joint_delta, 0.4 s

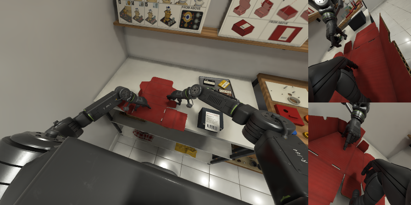R joints 66 16 -94 61 109 -36 -52, 559 31 822, 2 10 -99, 21 97 11, 25, tips 14 14 89, 13 67 91, 5 37 63, -8 34 56, -18 33 50. L joints 15 42 -29 95 -112 60 136, 463 213 790, 1 0 -100, -48 88 0, 62, tips 13 11 102, 13 -90 103, 6 -36 62, -8 -34 55, -18 -33 50. Torso joints 760. Base. Head 18 55. Camera 120 23 1419, 54 18 -82, 31 -95 0

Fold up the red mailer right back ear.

R450464532418512493425503t499497501i499500500m500501500r500500499l500500500 L495495500487509490482485t500495501i501496498m500500500r500500500l500500499 B500500500
